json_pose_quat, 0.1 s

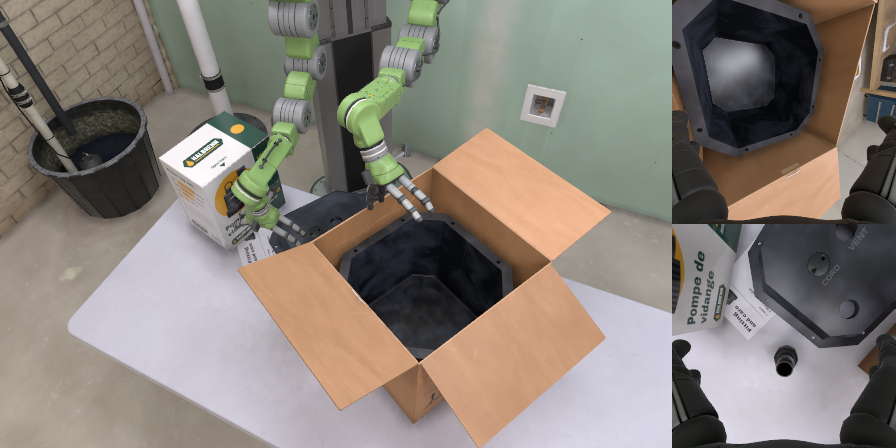R 387 -429 203, -19 6 -98, 62 78 -7, 126, tips 18 -100 128, 18 100 130, -18 102 129, -18 -102 129. L 656 -125 454, 51 18 -84, 79 28 54, 126, tips 19 101 127, 18 -103 128, -18 -101 129, -18 102 129. Camera 1373 -422 1387, -62 12 -78, 30 95 -9
{"right": {"position": [0.387, -0.429, 0.203], "rotation": [0.099, -0.330, -0.939, 0.002], "gripper": 0.126, "thumb": [0.018, -0.100, 0.128], "index": [0.018, 0.100, 0.130], "middle": [-0.018, 0.102, 0.129], "ring": [-0.018, -0.102, 0.129]}, "left": {"position": [0.656, -0.125, 0.454], "rotation": [0.162, 0.554, 0.783, 0.232], "gripper": 0.126, "thumb": [0.019, 0.101, 0.127], "index": [0.018, -0.103, 0.128], "middle": [-0.018, -0.101, 0.129], "ring": [-0.018, 0.102, 0.129]}}

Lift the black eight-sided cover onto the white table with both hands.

{"right": {"position": [0.383, -0.433, 0.209], "rotation": [0.100, -0.330, -0.939, 0.002], "thumb": [0.018, -0.102, 0.127], "index": [0.018, 0.102, 0.129], "middle": [-0.018, 0.102, 0.128], "ring": [-0.018, -0.103, 0.128]}, "left": {"position": [0.636, -0.113, 0.498], "rotation": [0.171, 0.552, 0.778, 0.248], "thumb": [0.019, 0.102, 0.127], "index": [0.018, -0.102, 0.129], "middle": [-0.018, -0.102, 0.128]}}
